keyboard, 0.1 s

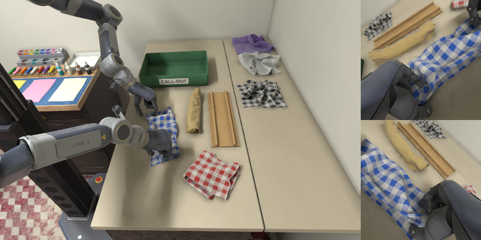R -114 610 485, -7 99 14, 90 0 43, 24, tips 15 19 124, 15 74 125, 6 43 75, -10 40 66, -21 39 60. L -179 617 684, -5 99 -15, -100 -5 0, 21, tips 15 -21 124, 15 -72 126, 7 -43 74, -10 -40 66, -22 -39 59. Base. Camera 641, -5 70 72, 100 7 0

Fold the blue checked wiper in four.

R> f1 L> f3 x1
